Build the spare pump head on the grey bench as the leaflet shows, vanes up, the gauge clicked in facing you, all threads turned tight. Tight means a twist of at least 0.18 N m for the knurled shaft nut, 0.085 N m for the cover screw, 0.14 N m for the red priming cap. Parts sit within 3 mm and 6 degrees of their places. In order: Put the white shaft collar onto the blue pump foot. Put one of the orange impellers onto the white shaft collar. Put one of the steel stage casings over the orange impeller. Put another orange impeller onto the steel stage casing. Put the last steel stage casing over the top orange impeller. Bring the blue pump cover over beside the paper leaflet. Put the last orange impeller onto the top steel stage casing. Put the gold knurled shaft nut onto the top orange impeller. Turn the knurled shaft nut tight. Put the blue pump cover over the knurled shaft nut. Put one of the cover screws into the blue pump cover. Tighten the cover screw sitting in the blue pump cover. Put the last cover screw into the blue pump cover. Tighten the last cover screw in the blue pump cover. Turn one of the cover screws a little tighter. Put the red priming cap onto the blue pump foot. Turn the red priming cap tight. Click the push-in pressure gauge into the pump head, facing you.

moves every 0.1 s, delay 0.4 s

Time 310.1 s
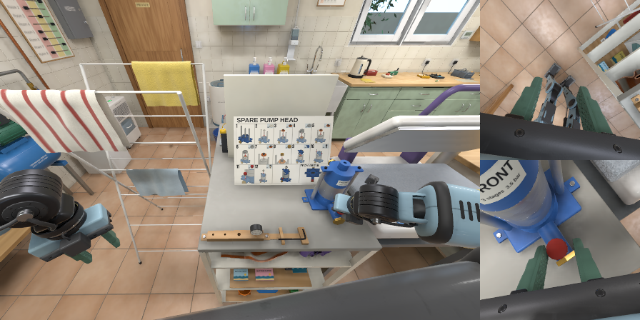C541 R590632331511587549598499479035e643559260 L416614292500600500580500560048e359562240 E492540

R500499501500472500500
R500500500500472500500
R501501500500472500500
R501500500500472500500
R500500501500472500500
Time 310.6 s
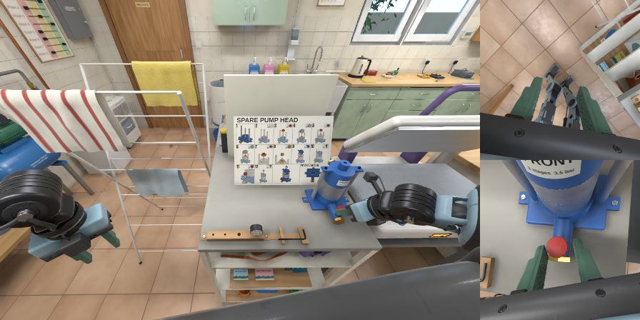C541 R590632331477587544589500546035e646554250 L416614292500600500580500560048e359562240 E492540

R499500500500472500500
R499500500500470500500
R500499500500474500484
R500500500500497500500
R501500501501520500500
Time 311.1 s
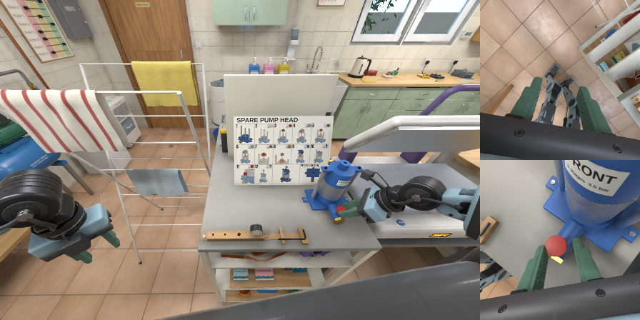C541 R590632331459587529558500581035e645555251 L416614292500600500580500560048e359562240 E492540

R501500501501529500500
R501500501500530499500
R501500501500529499500
R501500501500529500500
R501500502501528500500
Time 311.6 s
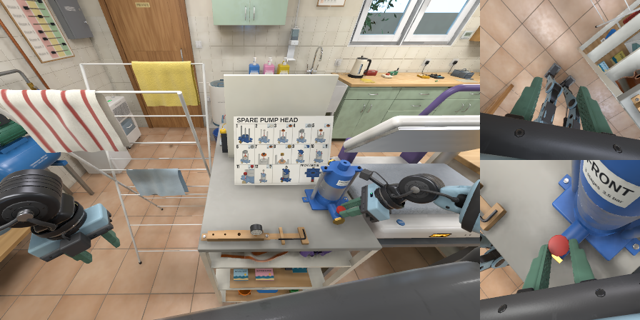C541 R590632331460586531561500579026e646554251 L416614292500600500580500560048e359562241 E492540

R501500502501528500500
R501500502501529500500
R501500502500530500500
R501500502500534500500
R502500502501538500500e492511527
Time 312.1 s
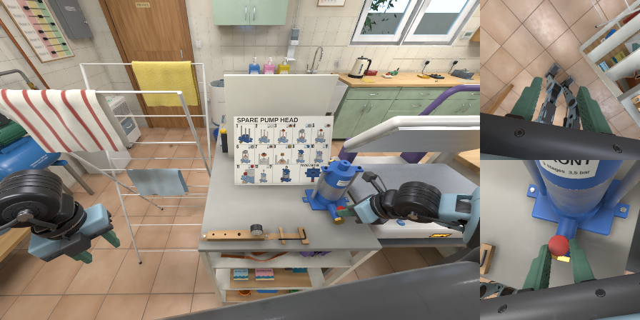C541 R590632331482587546593500536026e646554250 L416614292500600500580500560048e359562241 E492540

R502500502501542500500
R502500503501550500500
R503500503501551500500e478522543
R503500503501544500500
R504500502501529499510
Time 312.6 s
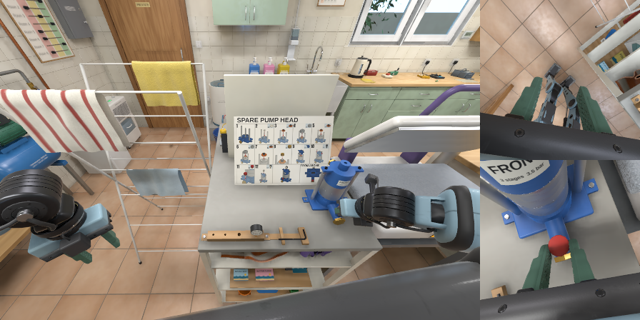C541 R589632331519587546593500462026e642560262 L416614292500600500580500560048e359562240 E492540

R504500502501501499500
R503501501501475500500
R501501498500458500500
R500500498500450500500
R499499499500451500500
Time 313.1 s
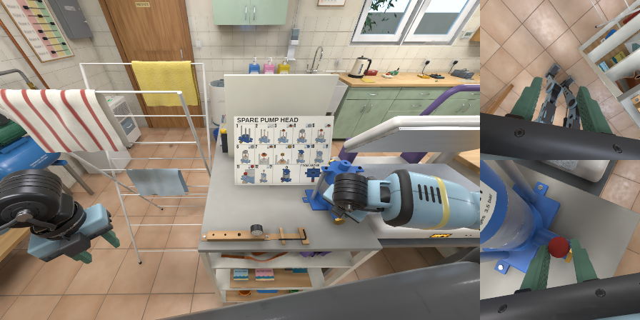C541 R590632331536587534569500428036e635567276 L416614292500600500580500560048e359562240 E492540

R499500500500455501500
R500500500500460501500
R500499500501466501500
R500499501501471501500
R500500501500472500500
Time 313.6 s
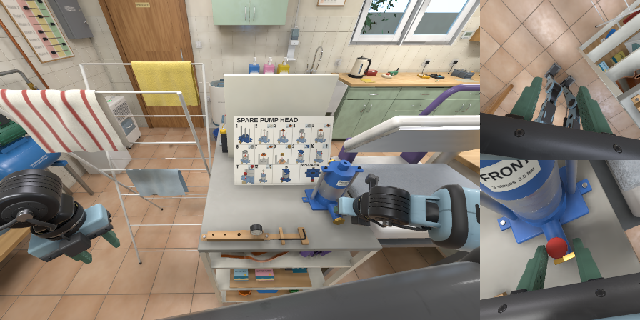C541 R590632331498587550600499505036e644558256 L416614292500600500580500560048e359562240 E492540

R500500500500472500500
R501500500500472500500
R501500500500472500500
R500500500500472500500
R499500500500471500500
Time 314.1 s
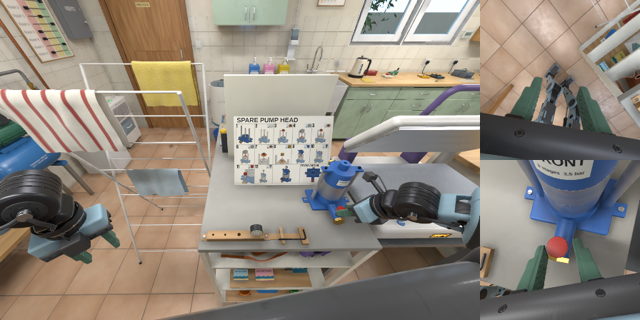C541 R590632331472587541582500557036e646554249 L416614292500600500580500560048e359562240 E492540

R499500500500470500500
R499500500500478500484
R500500500500502500500
R500500500500523500500
R501500501500530499500
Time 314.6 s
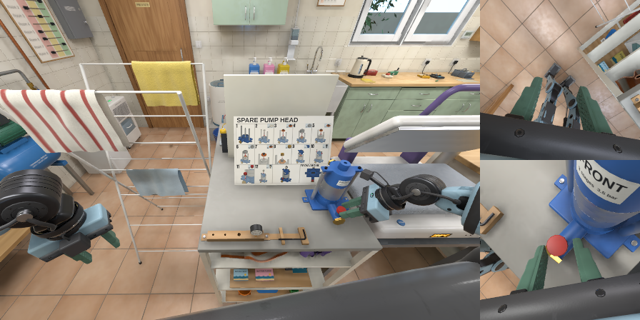C541 R590632331455586521543500590034e645555253 L416614292500600500580500560048e359562240 E492540

R501500501500529499500
R501500501500528500500
R501500501501528500500
R501500502501528500500
R501500502500529500500
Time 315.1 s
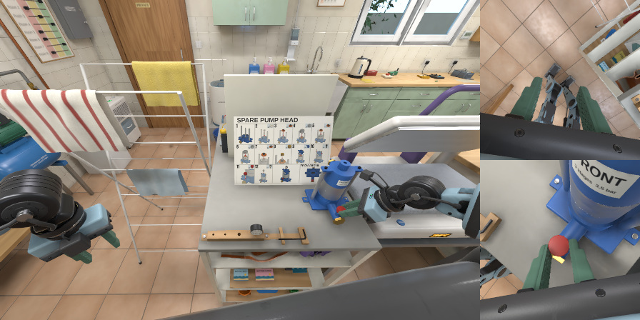C541 R590632331465587535571500570025e646554250 L416614292500600500580500560048e359562240 E492540

R501500502500529500500
R501500502501530500500
R501500502501534500500
R502500502500539500500e492514527
R502500502500543500500
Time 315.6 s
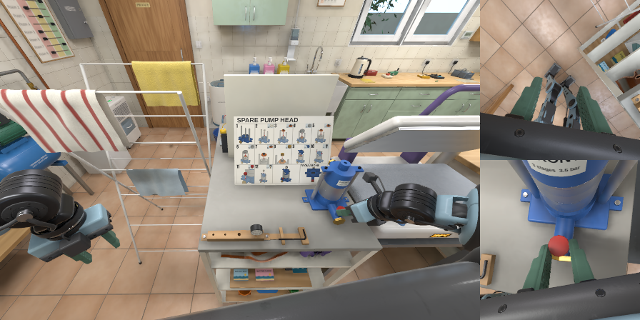C541 R590632331491587549598500518025e645555251 L416614292500600500580500560048e359562240 E492540

R502500503501549500500
R503500503501549500500
R503500503501542500500e480514534
R503500502501529499500
R504500502501514499500
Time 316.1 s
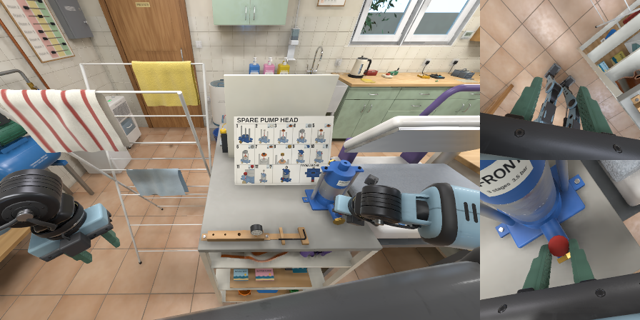C541 R589632331529587540581500442025e639564268 L416614292500600500580500560048e359562240 E492540

hold
hold
hold
R504500501500487499510
R504500501500472499500
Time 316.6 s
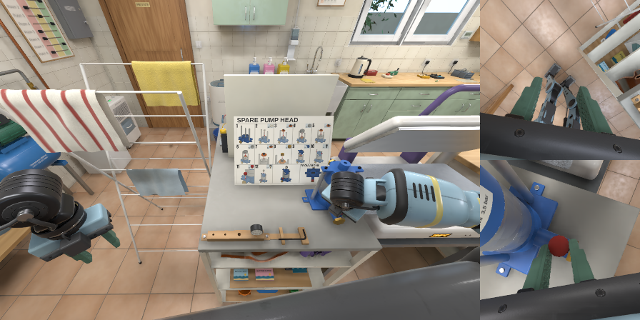C541 R589632331541587528556500417025e633569279 L416614292500600500580500560048e359562240 E492540

R503501500500460500500
R501501499500454500500
R500499498500457500500
R499499499500468500485
R499500500500494500500
R500500500500520500500
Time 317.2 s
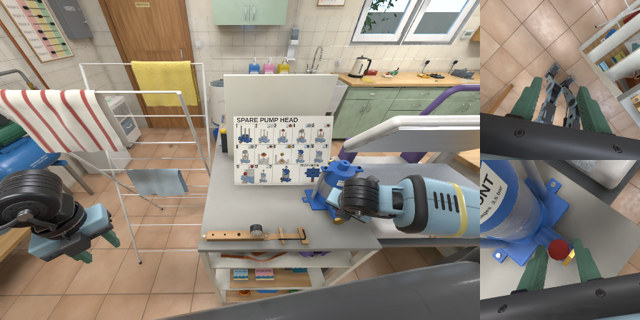C541 R590632332521587545591500458035e640563265 L416614292500600500580500560048e359562240 E492540

R502500500500538500500
R502500501500546500500e480516541
R502500501501544500494
R502500501501535499500
R502500500500521499500
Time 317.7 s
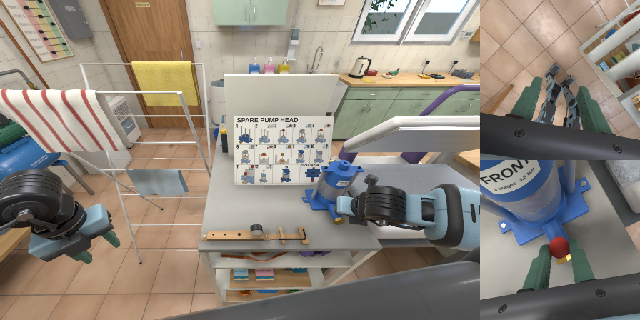C541 R589632331518587546593500463026e640563266 L416614292500600500580500560048e359562240 E492540

R502500499500508500500
hold
hold
R500500500500500500500
hold
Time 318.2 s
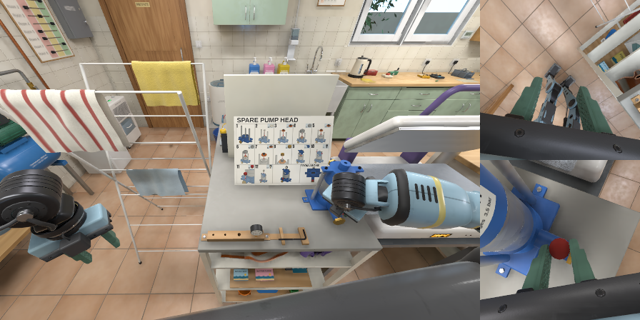C541 R589632331541587528557500418026e633568278 L416614292500600500580500560048e359562240 E492540

hold
hold
R500500500500500500515
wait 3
R500498500
R499494499500498500500
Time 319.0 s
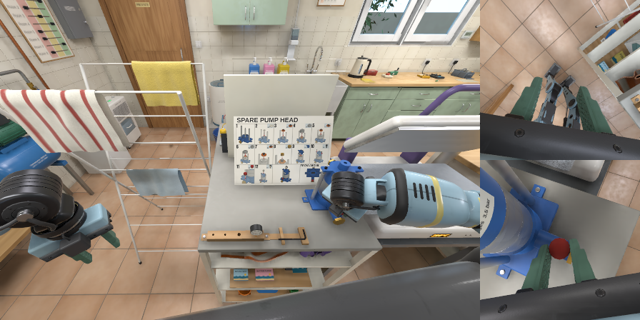C541 R589632331541587528557500418040e633568278 L416614292500600500580500560048e359562240 E492540

R494491499500493498500
R484488498499484496500
R473488498497472494500
R462491497496461493500
R455494496495455492500
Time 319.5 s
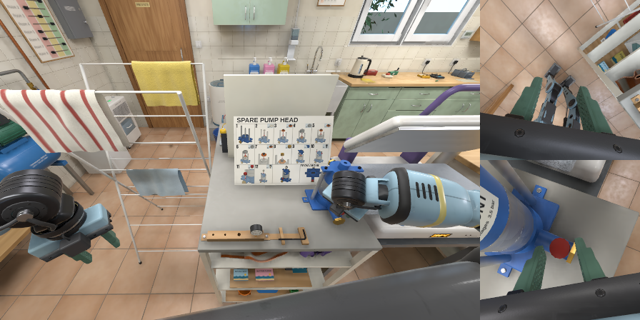C541 R588629331541586530561499421041e633568278 L416614292500600500580500560048e359562240 E492540

R453496494494453491500e490498514
R453497493492452491500
R453497492490452491500
R453498491488453491500
R453497490487453491500e481493523
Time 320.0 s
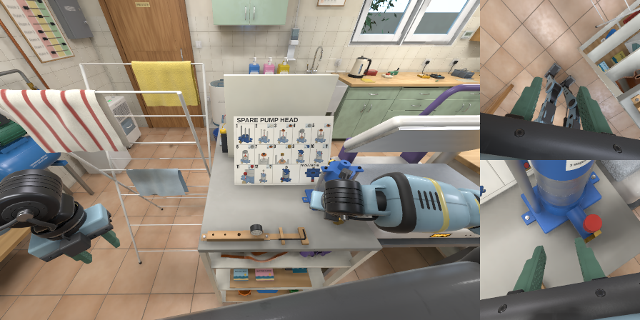C541 R565625329521585548598481490041e629568284 L416614292500600500580500560048e359562240 E492540

R454498489485454491500e476490526
R455498488482455491500
R455497488481456492500
R456498487481459492500
R460500488484465493500
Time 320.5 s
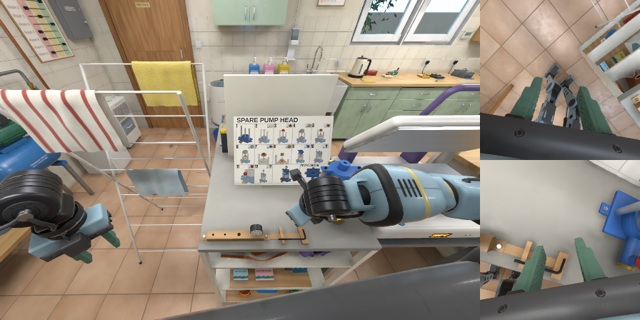C541 R542624324499593536569474567041e619565296 L416614292500600500580500560048e359562240 E492540

R464503490488475495500
R471505493492485497500
R481505496
R490504497
R496502499500500500500
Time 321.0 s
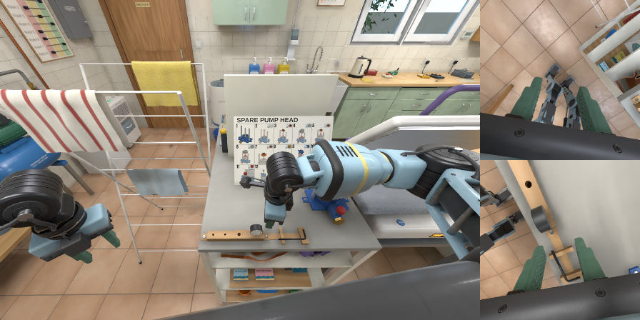C541 R519623318499600504507496600041e598563310 L416614292500600500580500560048e359562240 E492540

R499501500
hold
hold
R501506499500499500494
R501513498e501503500
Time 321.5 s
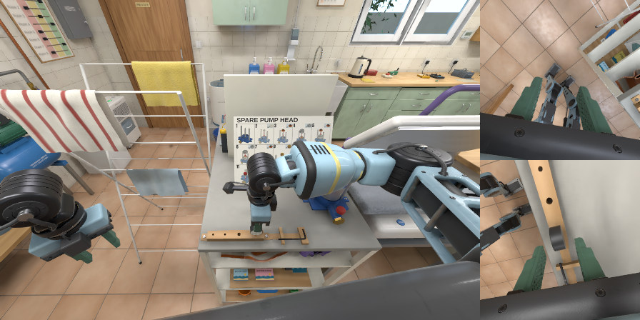C541 R513625316500600500501500600041e591565313 L416614292500600500580500560048e359562240 E492540

R501520498500499500500
R501522498500499500500
R500519499500499500500
R500514500
R500507500
hold
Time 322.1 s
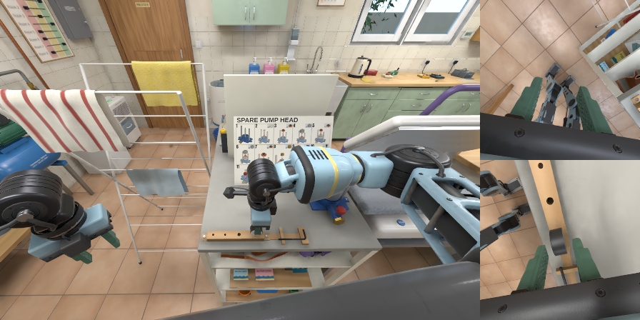C541 R514631315500600500500500600035e591568312 L416614292500600500580500560048e359562240 E492540

hold
R500500500500500500466
hold
hold
hold
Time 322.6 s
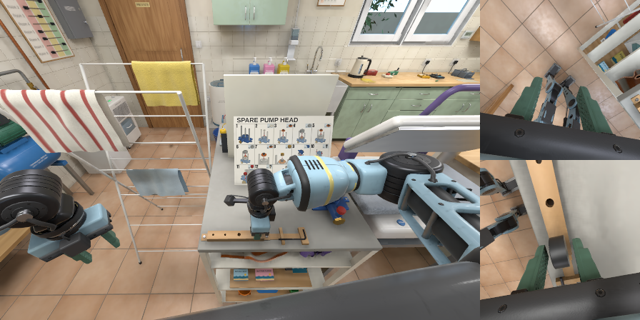C541 R514636315500600500499500600035e591570312 L416614292500600500580500560048e359562240 E492540

hold
hold
R500495500
R502488501
R508479504
R517472509
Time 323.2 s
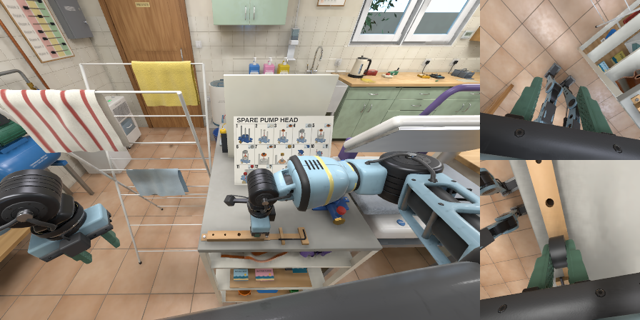C541 R514636315500600500499500600017e591570312 L416614292500600500580500560048e359562240 E492540

R529467515
R539465520
R546465523
R548466524
R548466524
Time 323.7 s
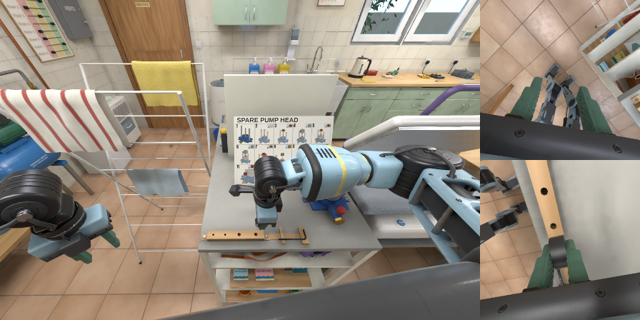C541 R523622320500600501499499600017e598563310 L416614292500600500580500560048e359562240 E492540

R548465525500501500500e529481478
R548465525
R548466525
R549466525
R549466525
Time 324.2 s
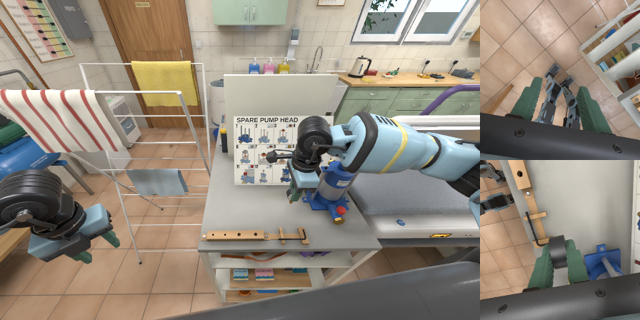C541 R547605332500600500499500600017e618553298 L416614292500600500580500560048e359562240 E492540

R548470525
R546477524
R540487520
R532496516
R520502511
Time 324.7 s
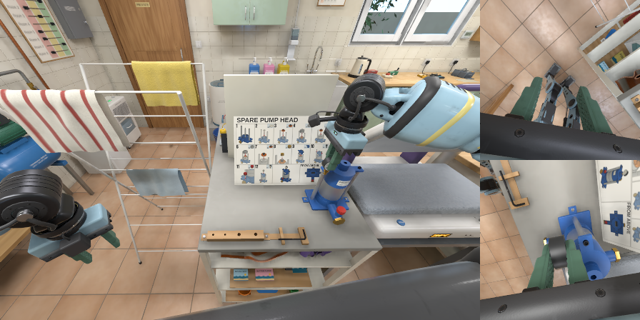C541 R576585347499600500500500600017e626547290 L416614292500600500580500560048e359562240 E492540

R510505506
hold
hold
R500500500
hold
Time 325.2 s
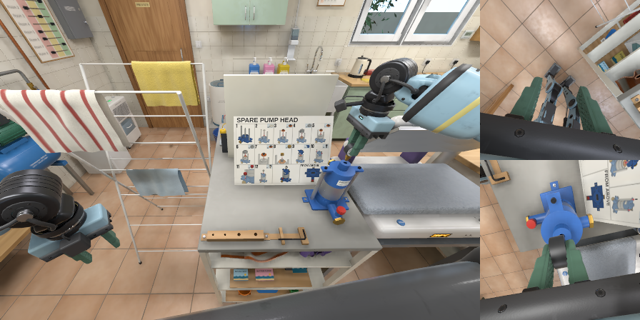C541 R589584353500600500500500600017e628547288 L416614292500600500580500560048e359562240 E492540

hold
R500502500
R501505500
R501508500500501500500e502499498
R501509500
R500507500
R500505500
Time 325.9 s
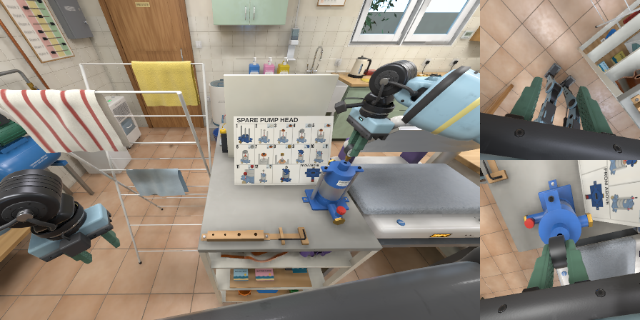C541 R589586354500600500500500600017e628548288 L416614292500600500580500560048e359562240 E492540

R500503500
hold
hold
R500502500
R500505500
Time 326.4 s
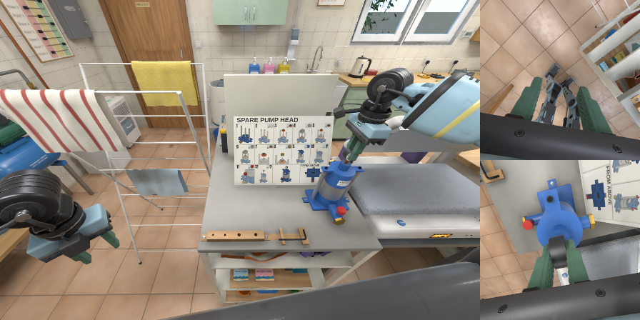C541 R589589353500600500501500600017e628548287 L416614291500600500580500560048e359562240 E492540

R500506500
R500507500
R500509500
R500511500
hold
hold
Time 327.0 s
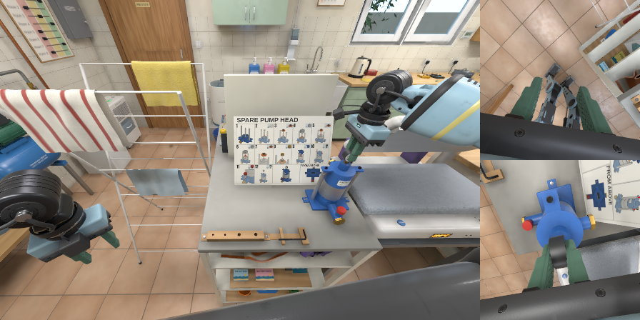C541 R589590354500600501501499600017e629548287 L416614292500600500580500560048e359562240 E492540

R500508500
R500506500
R500504500
R500502500
R500500500
R500498500
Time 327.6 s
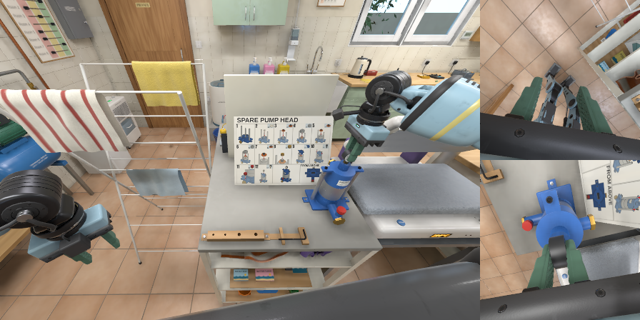C541 R589590354500600501501499600017e629548287 L416614291500600500580500560048e359562240 E492540

hold
hold
R500499500
R500501500500500500523
hold
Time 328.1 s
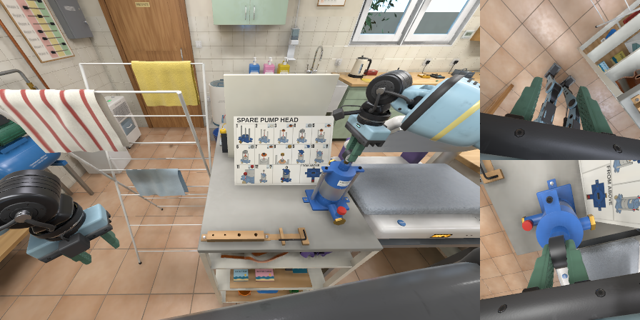C541 R589590353500600500501500600017e629548287 L416613291500600500580500560048e359561240 E492540

hold
hold
R500500499500500500530
R500495499
R500489500
R499480500
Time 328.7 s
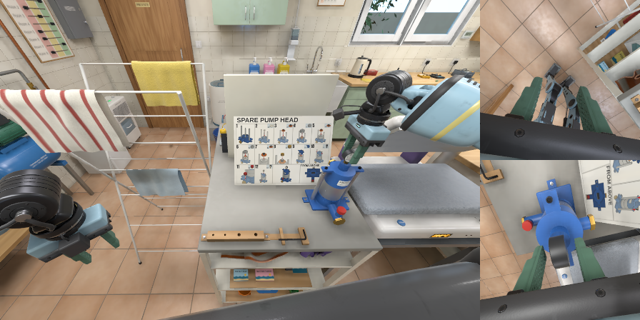C541 R589590353500600501501499600040e629548287 L416614291500600500580500560048e359561240 E492540

R498474497
R492477487
R484483476500500500540
R477491465
R472497458
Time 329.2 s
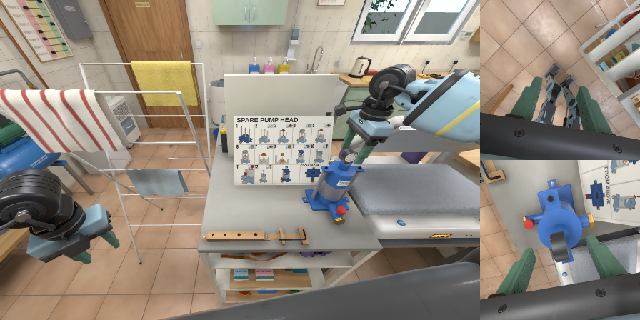C541 R589582353500600501501499600070e628546287 L416614291500600500580500560048e359562240 E492540

R470500455499500500500e507497490
R472500457
R478500467
R486500478
R493500489
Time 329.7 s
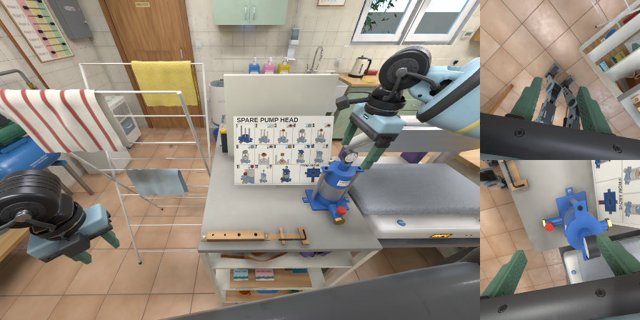C541 R576577334500600501500499600110e631544283 L416614291500600500580500560048e359562240 E492540

hold
hold
hold
hold
hold
